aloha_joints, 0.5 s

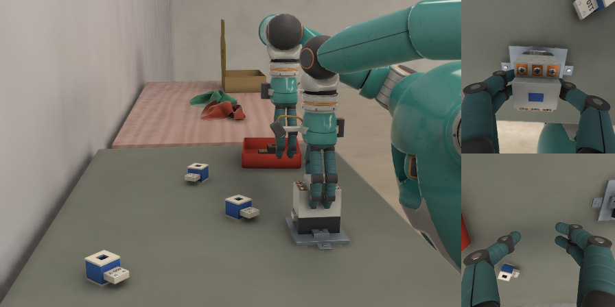R joints 142 44 -77 102 114 -90 -3, 418 25 953, 1 3 -100, -5 100 3, 51, tips 0 -35 145, 12 34 147, -12 34 147. L joints 7 134 41 124 -54 76 -31, 382 235 921, 1 1 -100, 5 -100 -1, 47, tips 0 30 144, 12 -34 146, -12 -34 146. Torso joints 324. Base. Camera 543 1149 1237, -1 -97 -26, -100 2 -1
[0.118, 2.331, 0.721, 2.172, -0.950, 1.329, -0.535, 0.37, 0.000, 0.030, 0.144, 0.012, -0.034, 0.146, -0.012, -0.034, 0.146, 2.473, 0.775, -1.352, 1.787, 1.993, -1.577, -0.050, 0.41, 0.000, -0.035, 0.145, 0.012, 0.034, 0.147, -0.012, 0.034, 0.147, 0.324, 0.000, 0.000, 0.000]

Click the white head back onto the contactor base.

[0.110, 2.314, 0.754, 2.161, -0.941, 1.367, -0.535, 0.25, 0.000, -0.001, 0.132, 0.012, -0.007, 0.139, -0.012, -0.007, 0.140, 2.475, 0.775, -1.350, 1.787, 1.994, -1.578, -0.048, 0.41, 0.000, -0.035, 0.145, 0.012, 0.034, 0.147, -0.012, 0.034, 0.147, 0.324, 0.000, 0.000, 0.000]
